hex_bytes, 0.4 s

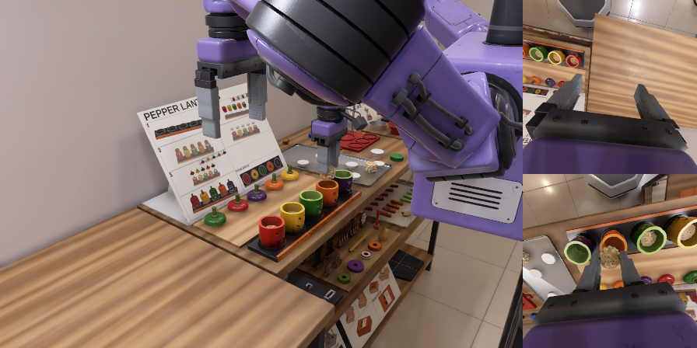R 162 423 969, 0 100 1, -62 1 -78, 36. L -43 188 610, 0 100 0, -62 0 -78, 94. Base. Camera 1341, -1 42 91, 100 2 0

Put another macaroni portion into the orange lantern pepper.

80C816800800800800A6F800800800800800800000800800800
